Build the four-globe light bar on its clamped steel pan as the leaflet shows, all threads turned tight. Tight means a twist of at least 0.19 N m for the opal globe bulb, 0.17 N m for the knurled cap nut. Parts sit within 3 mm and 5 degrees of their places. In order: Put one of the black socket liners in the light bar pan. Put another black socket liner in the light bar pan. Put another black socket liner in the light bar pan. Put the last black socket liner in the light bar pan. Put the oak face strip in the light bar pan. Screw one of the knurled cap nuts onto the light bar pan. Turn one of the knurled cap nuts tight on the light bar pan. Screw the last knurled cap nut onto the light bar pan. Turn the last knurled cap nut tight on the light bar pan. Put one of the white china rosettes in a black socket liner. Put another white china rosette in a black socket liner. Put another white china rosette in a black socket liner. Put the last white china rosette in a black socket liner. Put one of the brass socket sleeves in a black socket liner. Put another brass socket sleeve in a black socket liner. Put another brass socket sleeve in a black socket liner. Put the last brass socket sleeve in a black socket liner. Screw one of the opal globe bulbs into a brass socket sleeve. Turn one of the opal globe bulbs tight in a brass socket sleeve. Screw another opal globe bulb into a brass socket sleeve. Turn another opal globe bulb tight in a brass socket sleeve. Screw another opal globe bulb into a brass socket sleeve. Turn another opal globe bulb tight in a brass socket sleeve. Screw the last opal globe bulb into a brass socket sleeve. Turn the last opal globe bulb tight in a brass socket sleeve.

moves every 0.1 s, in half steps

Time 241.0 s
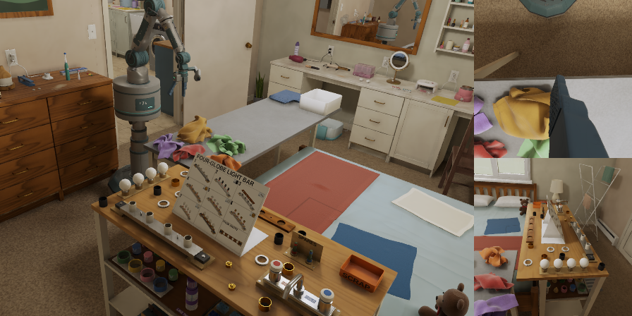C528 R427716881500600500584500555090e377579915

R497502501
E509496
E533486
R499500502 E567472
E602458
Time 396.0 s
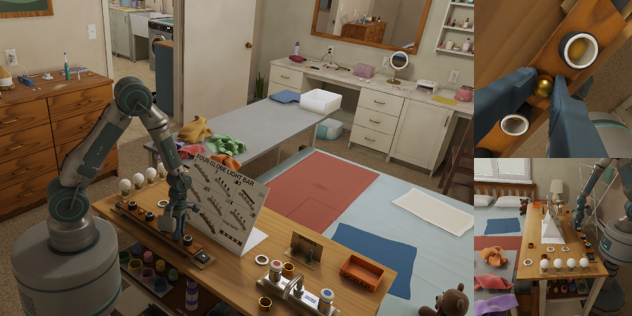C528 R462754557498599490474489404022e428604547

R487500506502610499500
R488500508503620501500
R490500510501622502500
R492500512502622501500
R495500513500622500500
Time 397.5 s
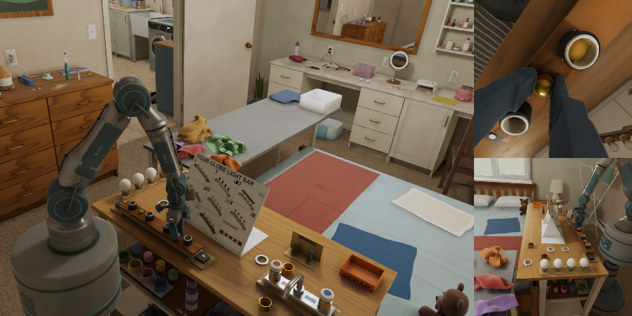C528 R463754563503600509534490594022e428603543

R511500495501602498500
R508500494501596497500
R507500493502590499500
R506500492501588499500
R504500491501586498500
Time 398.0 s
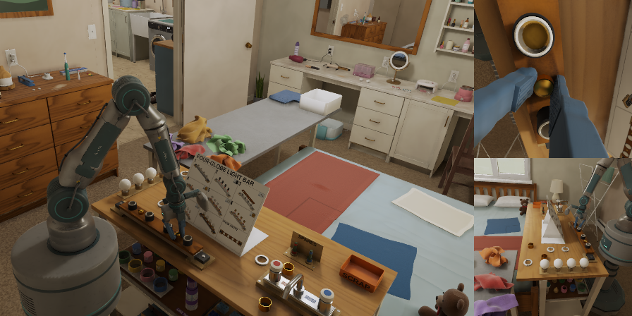C528 R465754562509600504592490539022e427603544

R502500492501582498500
R503500492501574498500
R501500494500554498500
R500500496500528498500
hold
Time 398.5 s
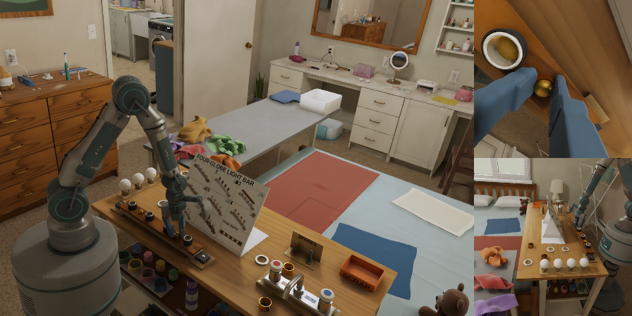C528 R465754560510600499599490494022e426603546

hold
hold
R500500500500500498510
R500500500500500498508
hold
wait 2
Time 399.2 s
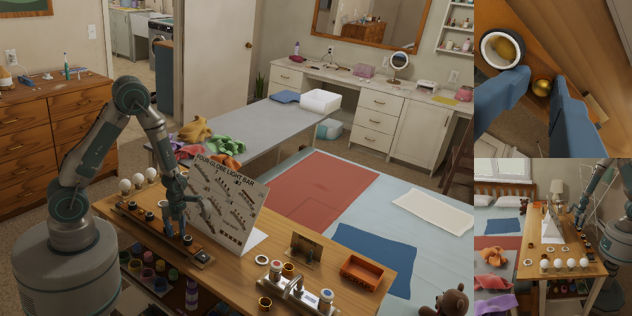C528 R466754560510599499599490494030e426603546

hold
R498500500500486500500
R502500504500462500500
R502494508500438500500
R497486510500422500500
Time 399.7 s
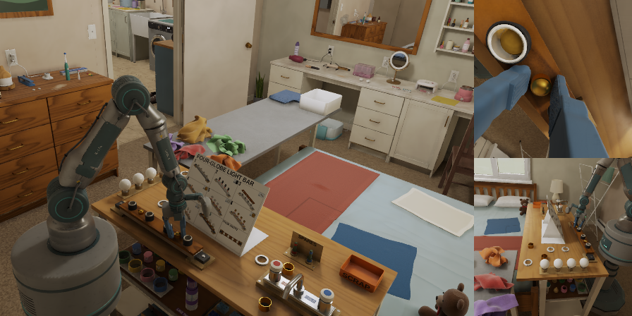C528 R466754561510599502598490517030e426602545

R494478509500412500500
R491474508500406500500
R491470509500402500500
R487474508500396500500
R486484508500390500500
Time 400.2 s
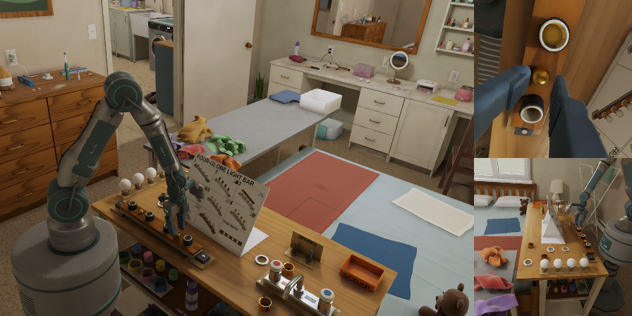C528 R464747564506599508554490583030e421599541

R483494504500384500500
R484498502500382500500
R483500497500380500500
R482502493500378500500
R484502490500378500500
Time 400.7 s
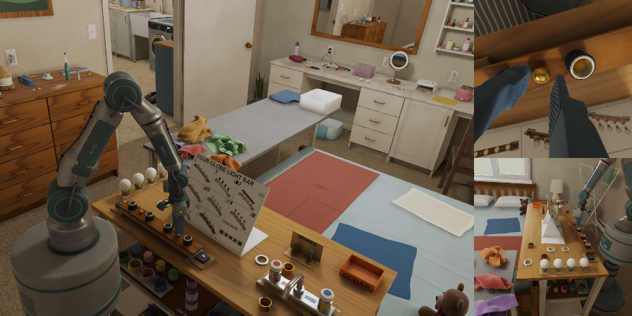C528 R461746564496599509456490589030e421599541

R486502488499378502500
R490502487499378502500
R491502486498378501500
R495500485500378500500
R498502484499380498500
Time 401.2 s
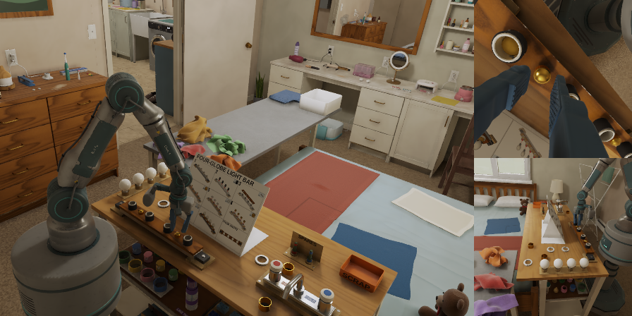C528 R459746561489599501401489504030e422599542

R501508482498380498500
R503520484498378500500
R507530488498378499500
R512538489500380500500
R512534492500388500500
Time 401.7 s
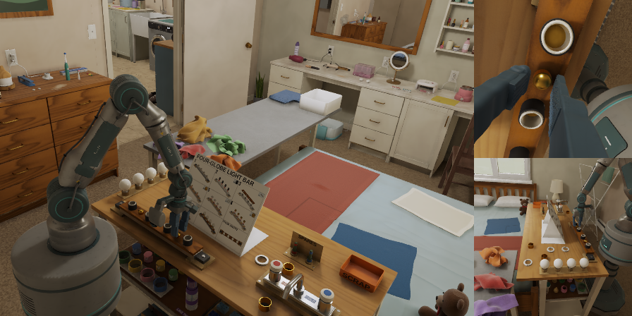C528 R460751557494599491448490415030e426602545

R510522496499408498500
R504510500499436498485
R502504502500468498500
hold
hold
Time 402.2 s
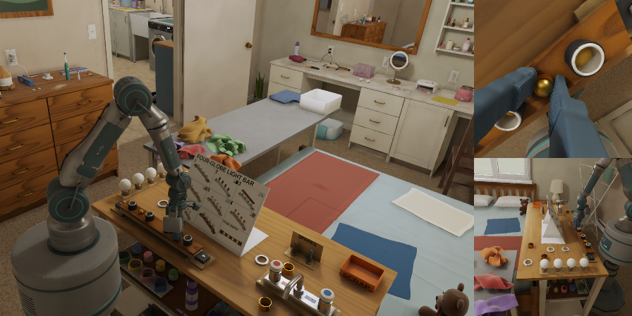C528 R462754557499599490495490401023e427604547

hold
hold
R498502498500510500490
R494502500500534500500
R492502501500564500500
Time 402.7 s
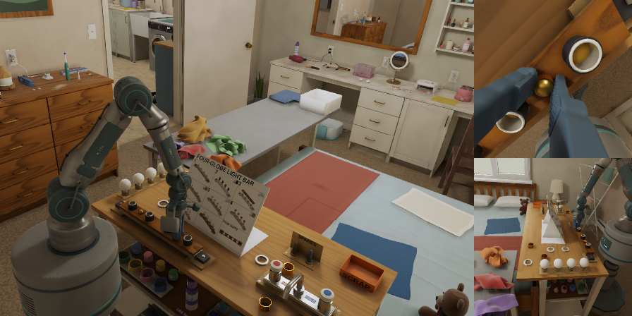C528 R462754557498599490480489403022e428604547

R488502504500592500500
R487502506502612499500
R488502508502620499500
R490502510500622500500
R492502512502622501500
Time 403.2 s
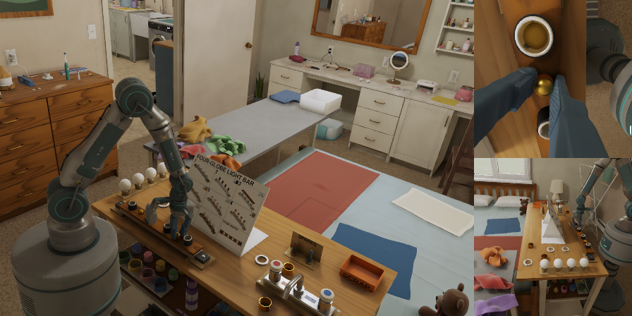C528 R459754559491599496407490464022e429604546

R495502513502622501500
R498500514502620501500
R501500514500620500500
R504500514502620500500
R507500512502620499500
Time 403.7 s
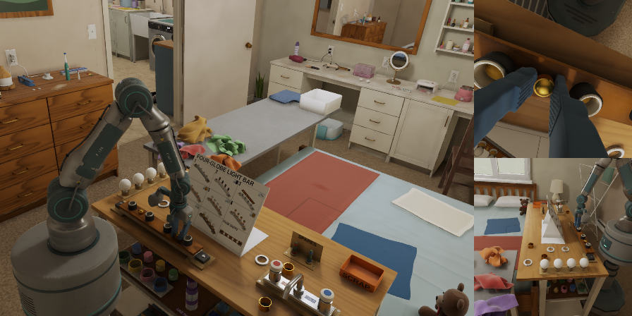C528 R460754562492600506423490563022e429604544

R509500511503620501500
R510500507503622500500
R511500505503622499500
R512500502502620501500
R512500500502614500500
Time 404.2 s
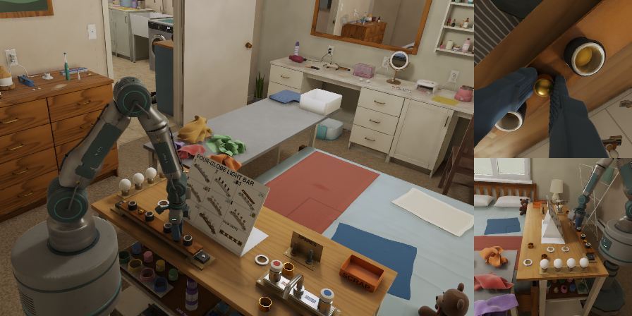C528 R463754564501600510518490598022e428603543

R512500497502610498500
R509500495501602498500
R508500494502594499500
R507500492502588499500
R506500491501588499500
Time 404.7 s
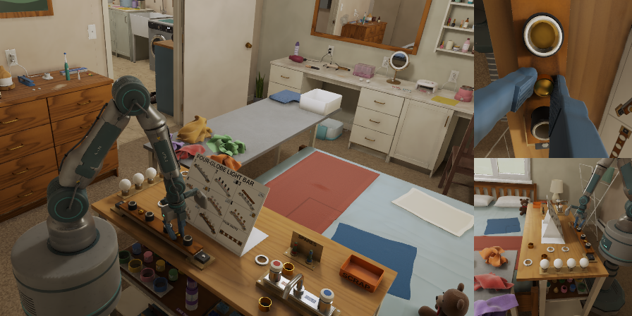C528 R465754562508600505585490551022e427603544

R504500491501588498500
R502500492501582498500
R502500492501572498500
R501500494500552498500
hold
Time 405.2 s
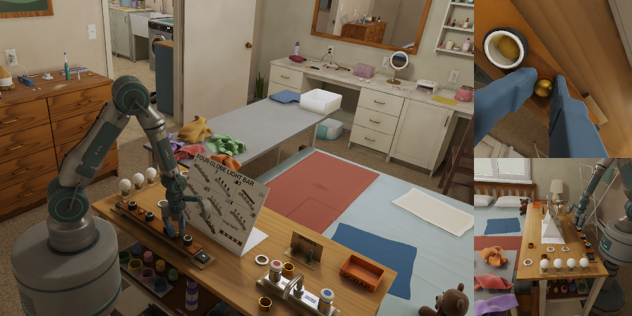C528 R465754560510599499599490495022e426603546

hold
hold
R500500500500500498510
R500500500500500498508
hold
hold
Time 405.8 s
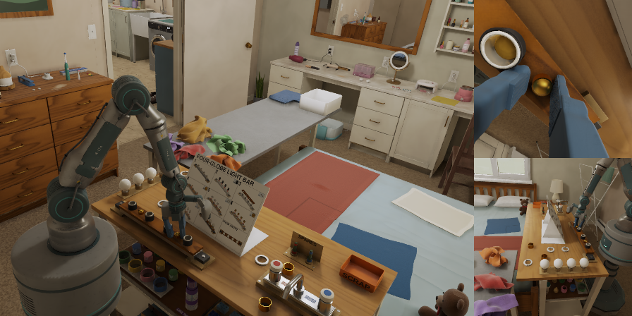C528 R466754560511599499599489494030e426603546

R496500500500494500500
R500500502500472500500
R502498506500448500500
R500490508500428500500
R497480510500416500500
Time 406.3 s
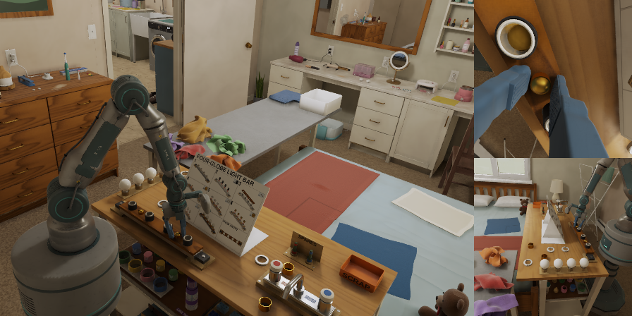C528 R466753562510599503596490525030e426602545

R492474508500408500500
R492472509500404500500
R487472509500400500500
R486480509500392500500
R484490505500386500500
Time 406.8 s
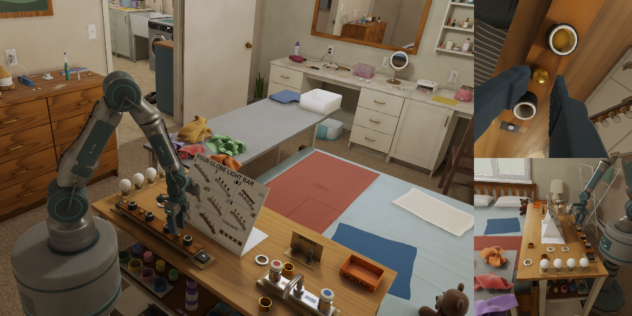C528 R464746564504599509535490593030e421598541

R484498504500382500500
R483500498500380500500
R482500495500378500500
R483500491500378500500
R487502490500378500500
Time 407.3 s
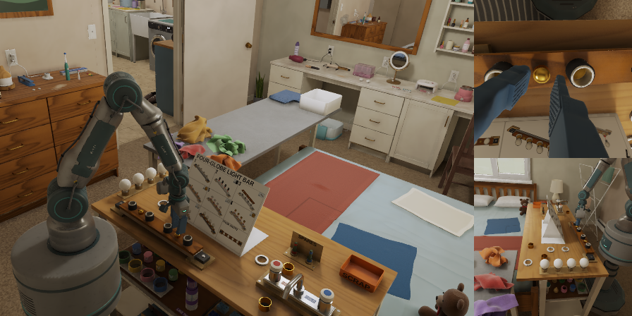C528 R460746564495599509445490583030e421599541

R487502487497378501500
R489502486497378500500
R492502484500378500500
R498504484500380500500
R502504484498380500500
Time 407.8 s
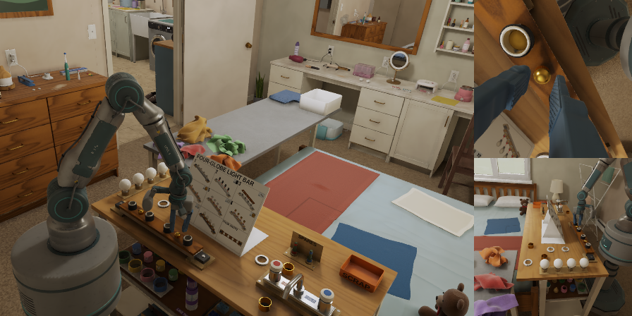C528 R459746560490599499402490482030e422599542

R503514484498378500500
R506526487498378499500
R509536489498380499500
R511538491499382499500
R511528495500400500500
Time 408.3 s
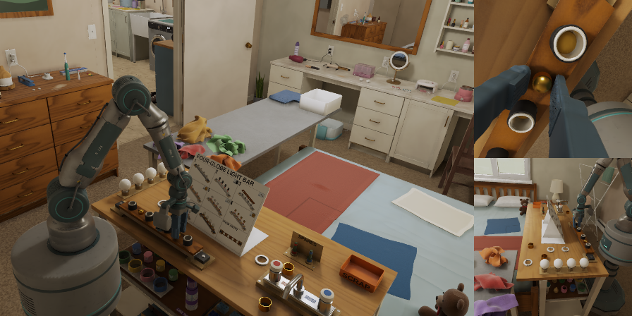C528 R461753557496599490468489406030e427603546

R508516499500422500485
R504504501499456498500
R500502500500482498500
hold
hold
hold
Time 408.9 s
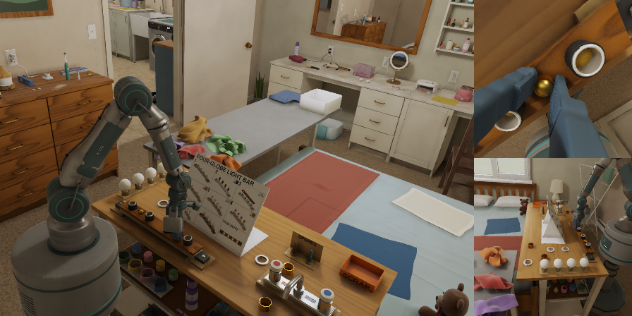C528 R462754557500599489495489401022e427604547

R498500498500506500500
R494500498500526500490
R492500500500550500500
R488502503502582500500
R487502505502606500500
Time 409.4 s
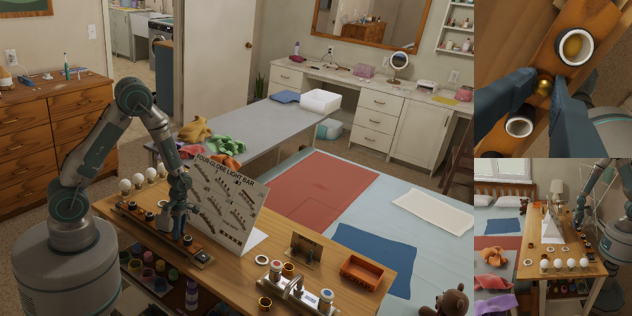C528 R461754558496599491455490411022e428604547

R488500507500618500500
R489500509500620500500
R491500511501622501500
R494500513502622501500
R497500514502620501500
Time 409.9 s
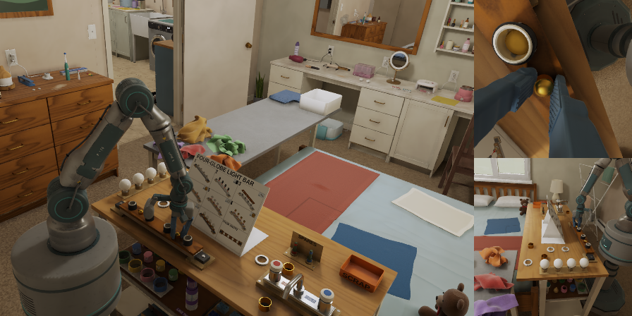C528 R459754560490599499401490497022e429604545

R500500514500620500500
R503500514500620500500
R506500513502622499500
R508500511502622499500
R511500509502620499500
